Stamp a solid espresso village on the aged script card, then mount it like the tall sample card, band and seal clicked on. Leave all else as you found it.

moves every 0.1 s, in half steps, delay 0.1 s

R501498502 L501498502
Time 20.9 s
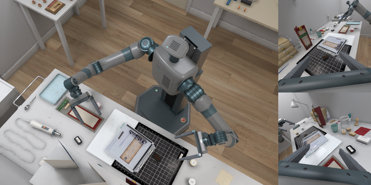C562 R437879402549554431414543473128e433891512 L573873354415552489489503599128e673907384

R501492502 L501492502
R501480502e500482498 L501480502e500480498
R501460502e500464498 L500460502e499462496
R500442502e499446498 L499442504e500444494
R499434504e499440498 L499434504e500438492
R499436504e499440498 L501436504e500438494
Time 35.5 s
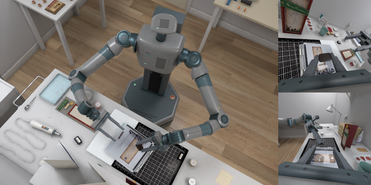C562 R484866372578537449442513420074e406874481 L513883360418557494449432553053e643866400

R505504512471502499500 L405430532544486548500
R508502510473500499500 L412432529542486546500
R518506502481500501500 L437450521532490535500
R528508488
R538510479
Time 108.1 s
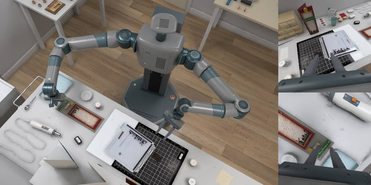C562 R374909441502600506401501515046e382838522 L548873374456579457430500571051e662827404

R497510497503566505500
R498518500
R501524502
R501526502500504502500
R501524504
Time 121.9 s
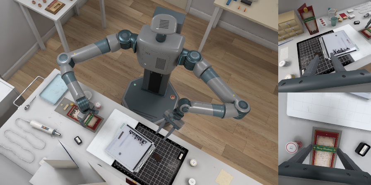C562 R426914416500600500452500412109e390844493 L548873374456579457430500571051e662827404

R494446509498510501500
R487452511493524502500
R483466512488540505494
R478482515484552506500
R475492516482558506495
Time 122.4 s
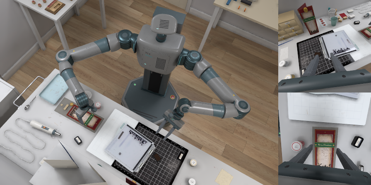C562 R424906417498600496440496420103e388841496 L548873374456579457430500571051e662827404

R474496520482560506500
R474496520482560506496
R472496520482560506500
R472496520482560506495
R470498519482560506500e492500531
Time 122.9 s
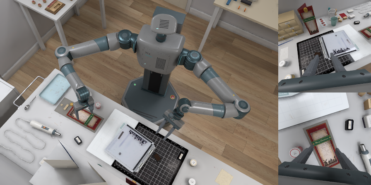C562 R419905421490599486414484452089e386841504 L548873374456579457430500571051e662827404

R472496522482560506496e493500529
R472496522482560506500e494498525
R472496522482560506495
R472496522482558508500
R469496523482560508495
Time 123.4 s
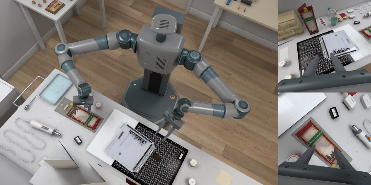C562 R413905424479596480403477492080e384841511 L548873374456579457430500571051e662827404

R471496524482560508500
R471496524482560506496
R471496526482560506500
R471494526482560506495
R470496528482560508500
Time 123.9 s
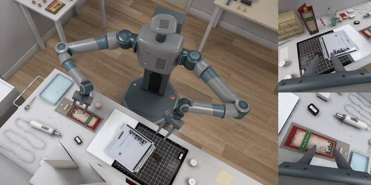C562 R407904429467592480410475535066e383843514 L548873374456579457430500571051e662827404

R471496526482560508496
R471496526482560508500
R473496526482560506495e501504494
R472496528482560506500
R472494528482560506496
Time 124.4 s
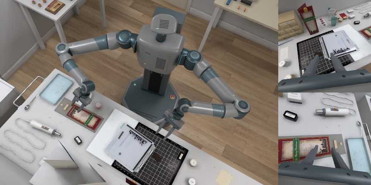C562 R401904434455588485433478571057e384845515 L548873374456579457430500571051e662827404

R472496528482560508500
R472496528482560508495
R474496529482560508500
R474496529482560506495
R476496529484560506500e501494488
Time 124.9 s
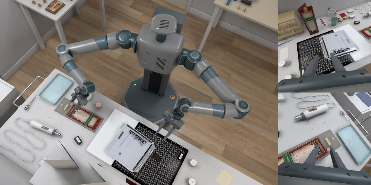C562 R396904439447585494468486594043e384846514 L548873374456579457430500571051e662827404

R476496529484560506496e500478485
R477496527482560508500e497464487
R479502526482556506495e500466485
R483518520486542505500e501482490
R488532516493526502500
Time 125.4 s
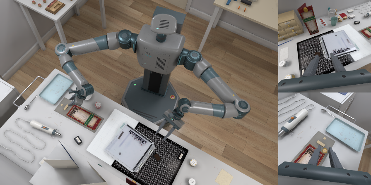C562 R391904444443582506508498600034e384843512 L548873374456579457430500571051e662827404

R495530511
R499518506
hold
hold
hold
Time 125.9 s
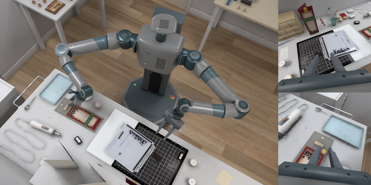C562 R390908446444582509516500599034e384843512 L548873374456579457430500571051e662827404

R502512500
R502526500
R502530500
R502524500
hold
hold
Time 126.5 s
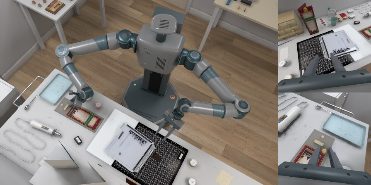C562 R390912446443582509516499599034e384845511 L548873374456579457430500571051e662827404

hold
R500500502498502500480
hold
hold
R501498502500500500500
